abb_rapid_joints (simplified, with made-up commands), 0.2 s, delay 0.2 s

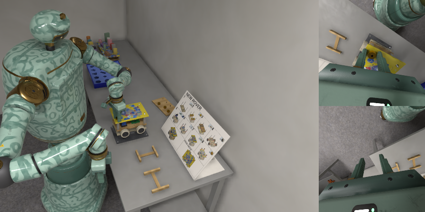R joints 47 75 -42 122 120 -118 66, 373 -368 222, 1 0 -100, -26 97 0, 42. L joints 59 19 -71 121 118 -143 -167, 328 43 173, 0 0 -100, -72 69 0, 30. Torso joints 367. Base. Camera 619 -930 1008, -5 80 -59, 99 11 6
T_ROB_R: MoveAbsJ [46.6,74.9,-41.9,122.0,119.7,-117.6,66.1], v10, fine, tool0;
T_ROB_R: g_MoveTo 42.2;
T_ROB_L: MoveAbsJ [59.1,19.2,-71.4,120.8,117.6,-142.9,-167.0], v10, fine, tool0;
T_ROB_L: g_MoveTo 30.3;
Set_torso [367.1];
Set_base [0.0,0.0,0.0];

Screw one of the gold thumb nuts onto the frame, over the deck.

T_ROB_L: MoveAbsJ [60.4,19.7,-72.7,120.7,116.5,-140.1,-156.9], v30, fine, tool0;
